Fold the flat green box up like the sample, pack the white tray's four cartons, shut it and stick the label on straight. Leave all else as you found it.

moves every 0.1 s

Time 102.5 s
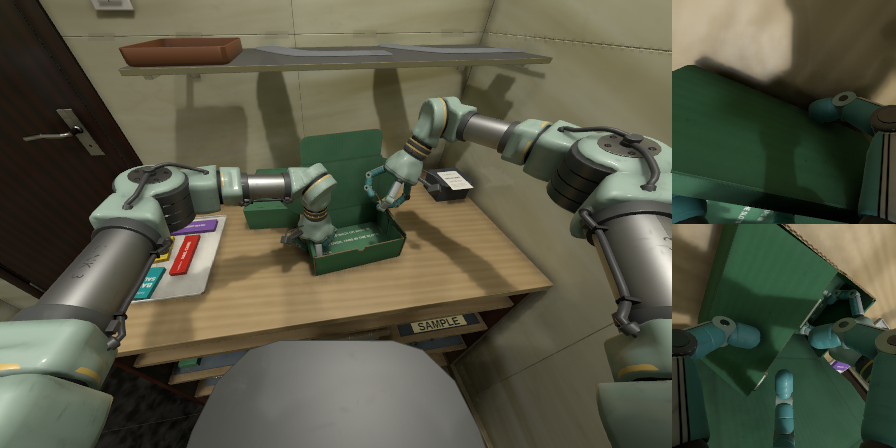C543 R530596370455588487415453475047t500468633i527516633m472516633e592542317 L487631358494600503405494531047t500532635i528484632m473484632e430557324 E500543

Lm487497507
R501499500t500503501i498498500m503499500
R509493500504500498500t500504499i495497498m505497498 Li511486509
R520487500508501495500t500510495i487492494m513493494
R534485503510501494500t500501498i499499500m501499500 Lm486497507
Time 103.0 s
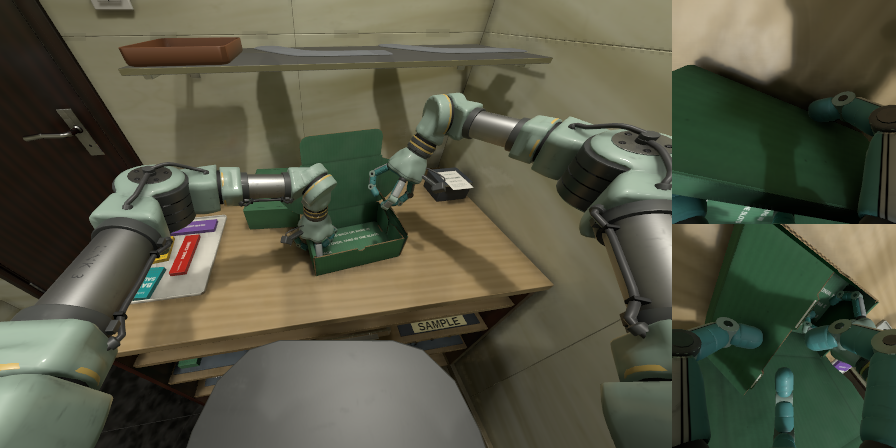C543 R533594370457590491414457473037t500472633i523513631m477513631e595540315 L487631357494600503405494531047t500532635i528484632m473484632e430557324 E500543

R545489506510501493500
R553494510509501493500
R557498512508501493500t500498501
R558501514507501494500
R558503515506501494500
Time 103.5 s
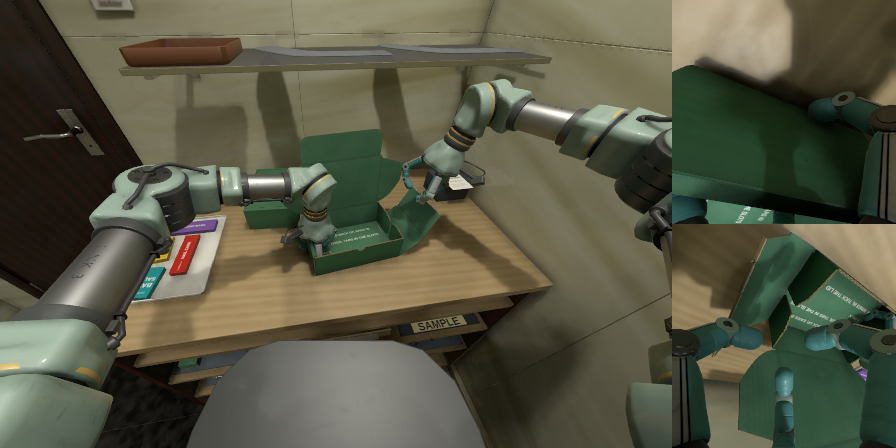C543 R558591375467594506409470469041t500471633i524514632m476514632e606536308 L487631358494600503405494531047t500532635i527484632m473484632e430557324 E500543

R556509516503501495500
R553518516500500496500t500501500
R541532515496500497500 Lt500499500
R527542513494500497500
R504546507492500499500
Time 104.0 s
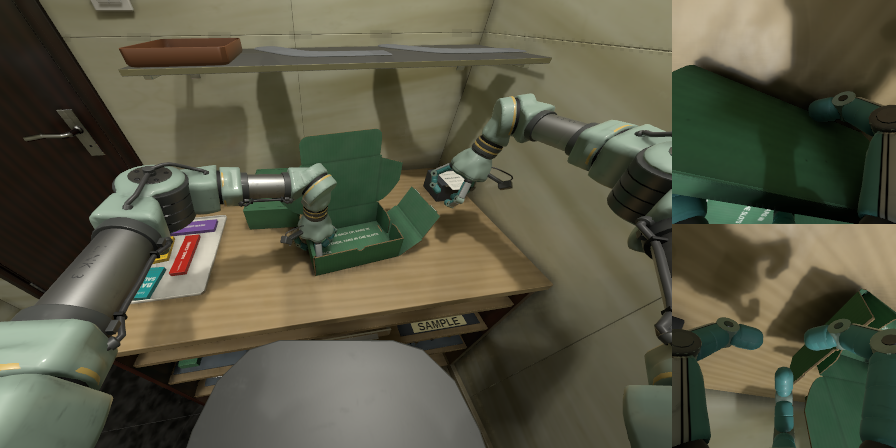C543 R579600381472596506408475470040t500471633i524514632m476514632e605542310 L487631358494600503405494531047t500532635i527484632m473484632e429557324 E500543

R484541502491500501500 Li512486508
R463524495490500505500 Lm485497506
R451505491490500508500
R450490489491500513500
R455484489493500517500
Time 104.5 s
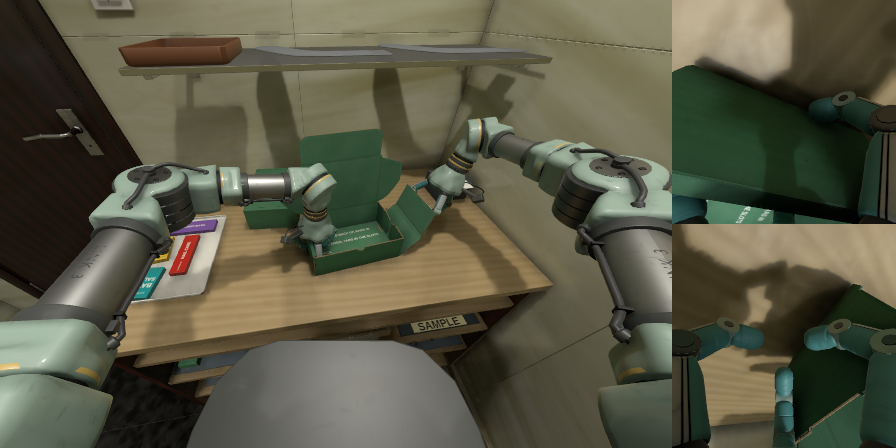C543 R564611379463593490411462475040t500472633i524514632m476514632e596549316 L487631358494600503405494531048t500532636i527484632m473484632e430557324 E500543

R462485490494500519500
R465487490495500519500i500501500 L499517499
R467491491495500517500
R468493491496500514500
R469499491
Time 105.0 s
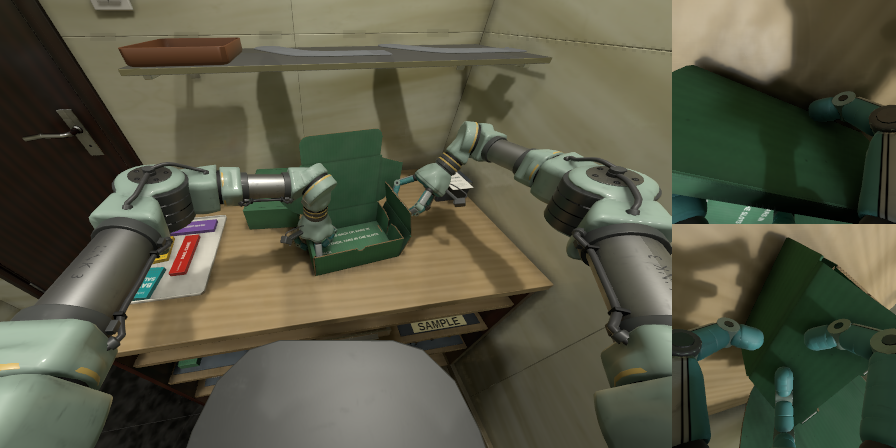C543 R547605374440578483425437479040t500472633i524514632m476514632e596554316 L487631357494600503405493531048t500532636i527484632m473484632e429557324 E500543

R470505491500500501500i501501501
R476512493502500493500
R482516495504500488500i501501501 Lt500499499
R490512498503500490500
Rm499501501
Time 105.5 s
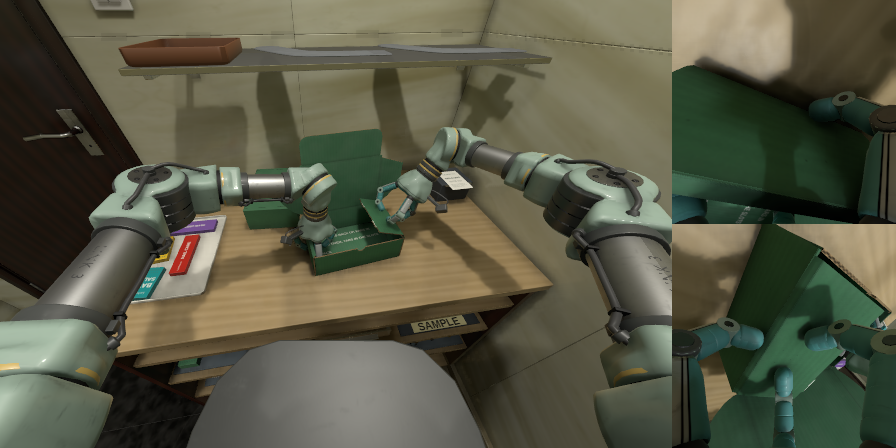C543 R538609371445582485421443477040t500472633i524514632m476514632e596553316 L487631358494600503405493531048t500532635i527484632m473484632e429557324 E500543

R499503500500500498500i502501502 Lm485496507
hold
hold
R498508500502500492500
R497514499504500485500 Li513486508
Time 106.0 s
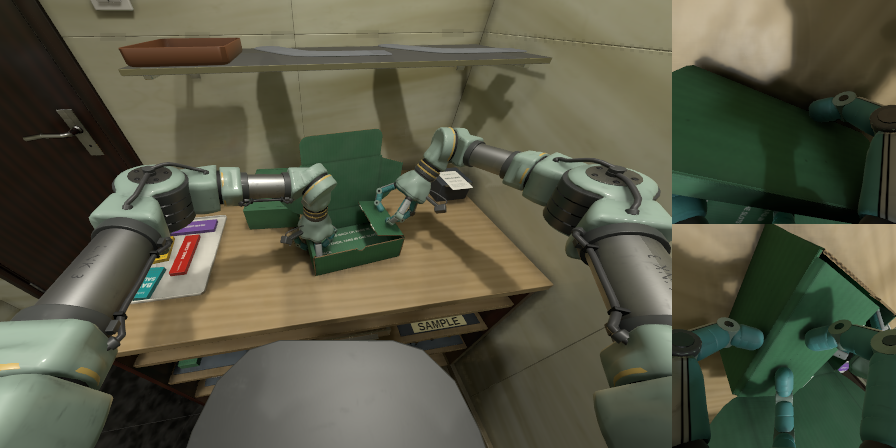C543 R537610371449585486418447477041t500472633i524515632m476515632e596553316 L487631358494600503405494531048t500533635i527484632m473484632e429557324 E500543

R497518499505500480500 Lt500499500
R498519499506500479500m498500502
R499519500506500479500i502500502 Lm484497507
R500519500505500481500
R501519501504500483500e480493507
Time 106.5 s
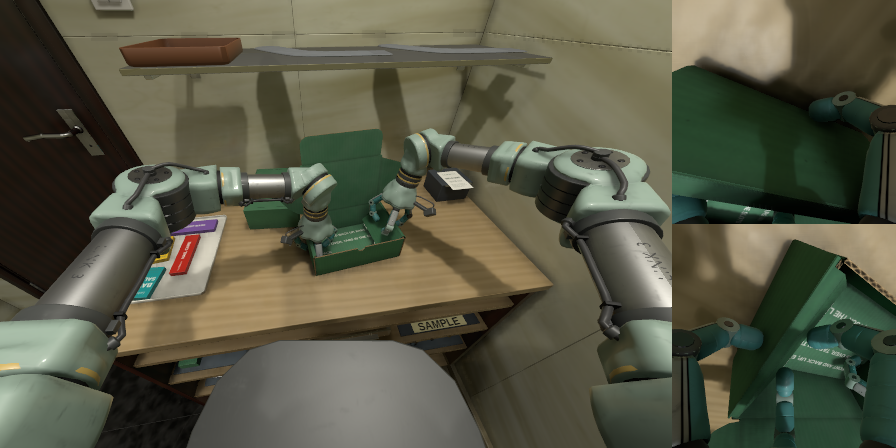C543 R537618371478597494406478473043t500471633i526516634m475516633e590547319 L487631358494600503405494531048t500533635i527484632m473484632e430557324 E500543

R501519501504500485500i501499500e482496506
R501519501503500489500i503500500m501498499e485499505
R501516501502500493500t500503499i499499499m505496497
R501511500501500496500t500499500m501499499
Rt500499500i497499499m500499500
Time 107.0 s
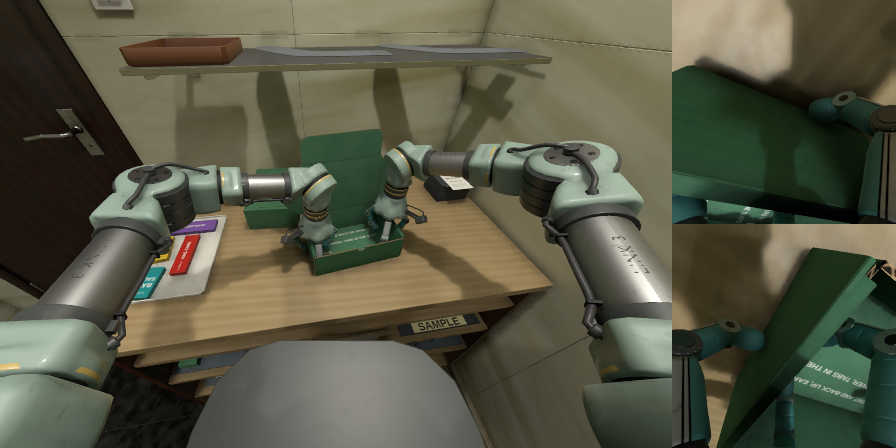C543 R537626371494600498404494472041t500473632i527515634m476515632e584547320 L487631358494600503405494531048t500533635i527484632m473484632e430557324 E500543

hold
Ri499499499
Rm498499500 Li514486508
Rt500505500i496497499m503497500
R501500501
R502500501t500505500i496497500m504497500
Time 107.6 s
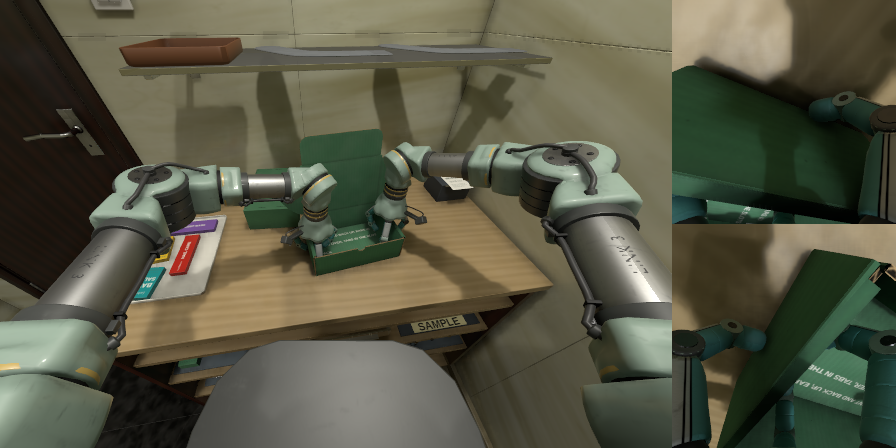C543 R538626371495600499404495473038t500474633i524514633m477515633e584547321 L487631358494600503405494531048t500533635i527484632m473484632e430557324 E500543

R502499501499500501500t500499500i496497500m504496500
R503499501499500502500i496496500m504496500
R503498501499500502500i495496499m505495499
R503498501500500502500i495495499m505495499
R503497501499500503500i494495498m506495498
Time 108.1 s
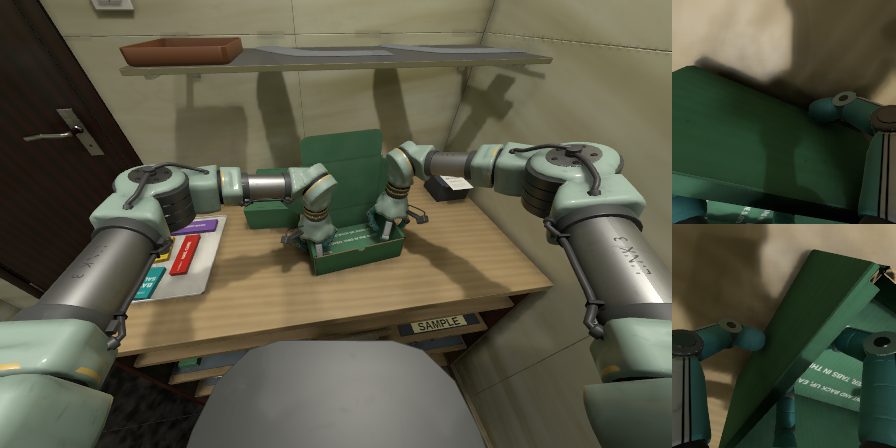C543 R538625371493600498404492472035t500473633i520514634m480514634e585547320 L487631358494600503405494531048t500533635i527484632m473484632e430557324 E500543

R504497502499500505500i495495498m506494498
R504497502499500505500i495494498m506494498
R504498502499500505500i495494499
R503498501498501505500m505494498 Lm483497507
R504497501498501506500i494494498m506494498
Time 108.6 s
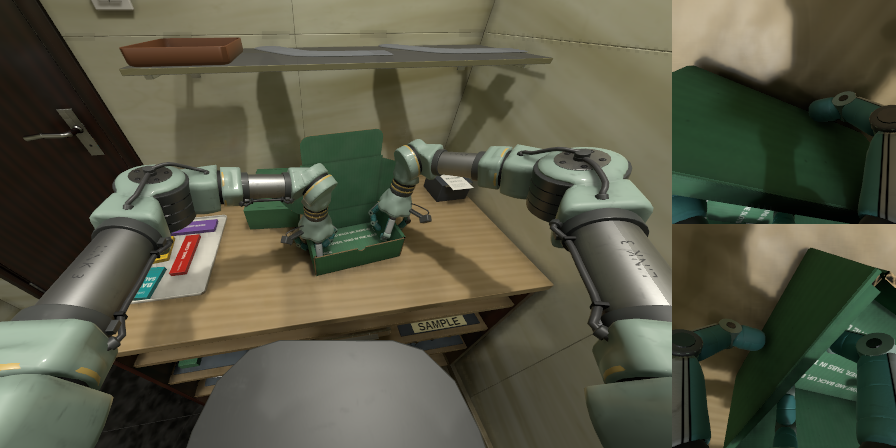C543 R538624371485599495405484473029t500473633i517512635m484512635e587548319 L487631358494600503405494531048t500533635i527484632m472484632e430557324 E500543

R504497502499500505500i494494498
R504498502499500505500i494494498m506494498
R504498502499500505500i494493498m506493498
R504499502499501504500i493493497m502496497 Li515486508
R504499502499501504500i493493497m501496497
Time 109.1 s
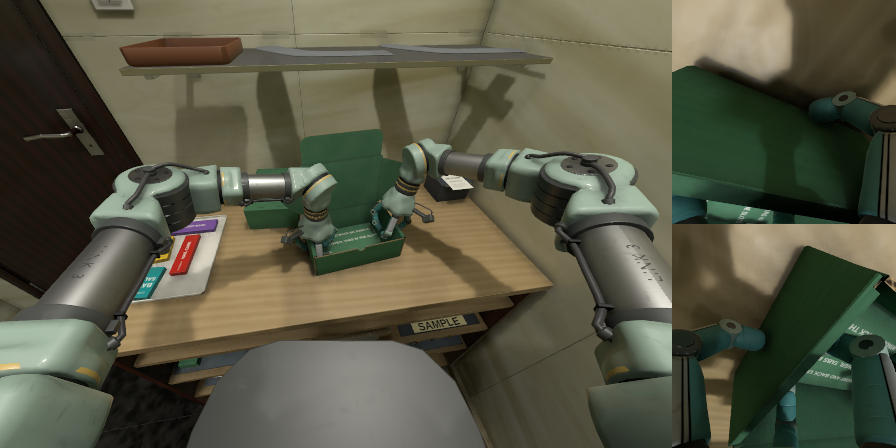C543 R538623371476597493407475473024t500473633i513511636m487511635e590550319 L487631358494600503405494531048t500533635i527484632m472484632e430557324 E500543

R504500502499500504500i493493497
R504500502499500504500t500505499i494493494m505494496 Lm483498507
R503501502499500503500t500512495i486488486m514489489
Rt500517491i479484478m521485481
R503502502500500502500t500518489i478483476m522484478
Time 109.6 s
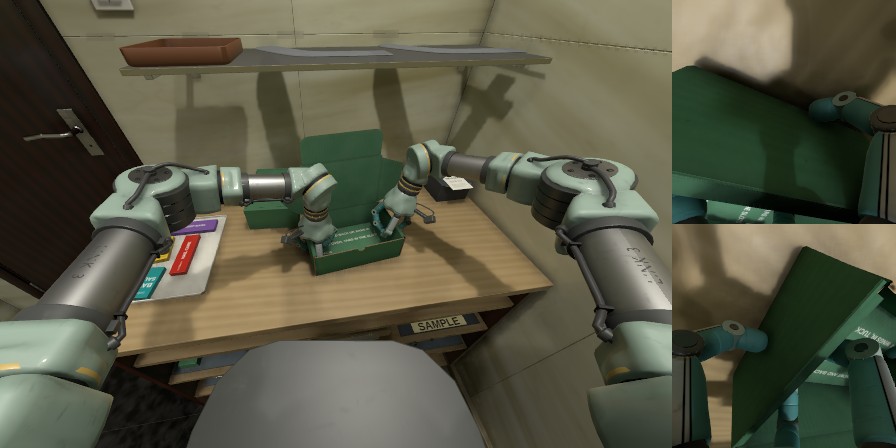C543 R538623371472596491408471473016t500476632i506510632m493510632e591552318 L487631358494600503405494531048t500533635i527484632m472484632e430557324 E500543

R503503502500500502500t500519489i482482481m517483482
R503504502500500502500i484482482m516483483
R502505502499500502500
R502507502499500502500 Li515487508
R502509501499500502500i483483481m517484482
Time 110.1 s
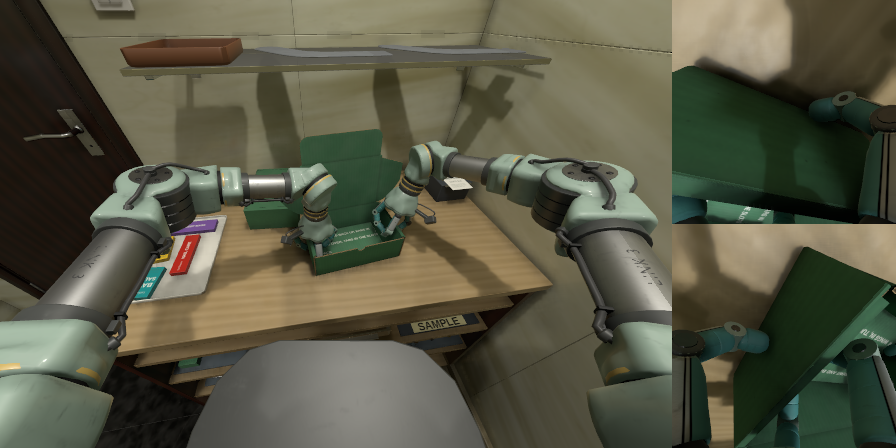C543 R538623372469595491409468474014t500477632i505510632m494510631e591553319 L487631358494600503405493531048t500533635i527484632m472484632e430557324 E500543

R502511501499500503500
R501514501
R501516501499500502500
R501518501499500502500 Li516486508
R501520501 L499518499m486497506
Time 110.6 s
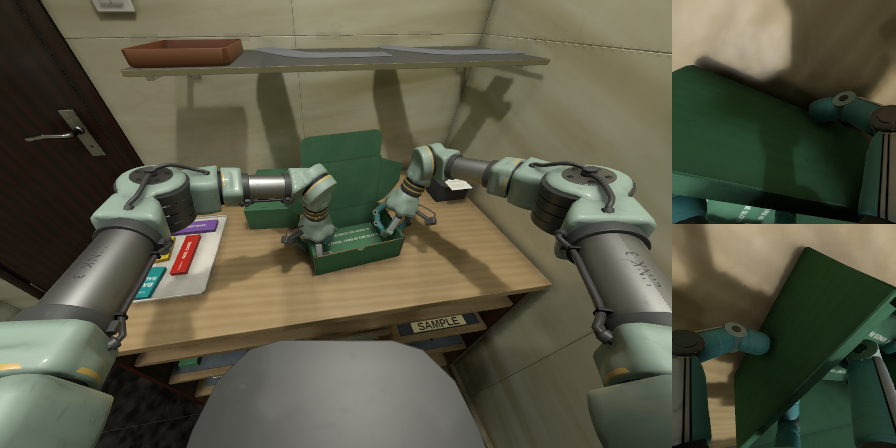C543 R538624372466594491410465474015t500478630i505511632m494511631e592554319 L487631359494600504405493531050t500533635i527484632m468485633e430558325 E500543

R501522501 Lm488496506
R501524501498500501500t500516492 Lm490496506
R501526501498500502500
R500527501 Lm493497506
R500501502499500500500t500514496 L500502503500500500500m494496506
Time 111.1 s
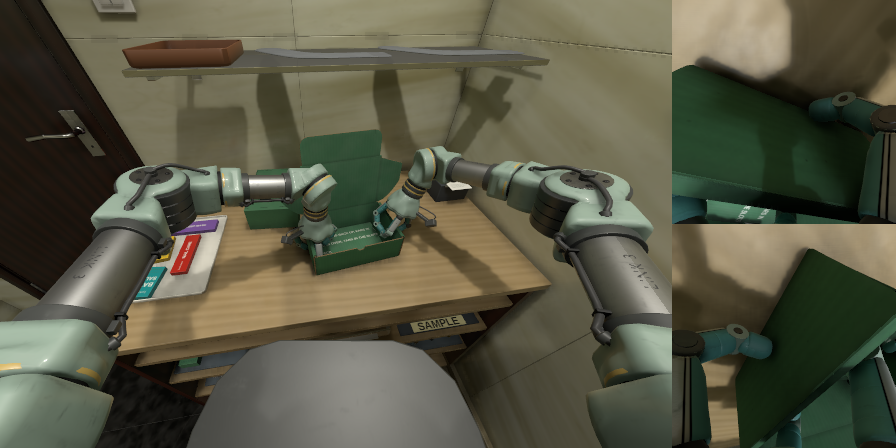C543 R538625373464593491411463475016t500480627i505513632m494513632e592556319 L487631359494600504405493530051t500533636i528484632m467485633e430558325 E500543

Lm495496506
L500503502t500499500m496496505
Rt500514494i483485482m516486483 Li511492504m499498502
R499503498t500514493 Li509494504m500498501
Rt500513493i483487482m516488483 Li507496503m501499500
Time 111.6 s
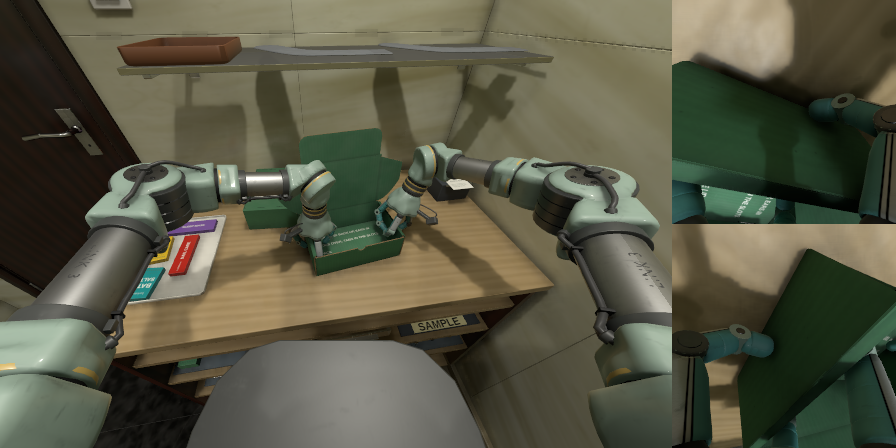C543 R539624372466593491410464475007t500481629i505505631m494506631e593554317 L487629358495600504405494530058t500533636i534478636m466483637e429556323 E500543

Li505497503m503499499
R498504497499499502500 L500506498500501501500t500498500i503499503m504499499
R497508497499498502500 L500506498t500497499i502501502m505500498
R495512497499497502500 Lt500495499i501502502m504502497
R495516497499498502500 Lt500494499i500503502m503502497
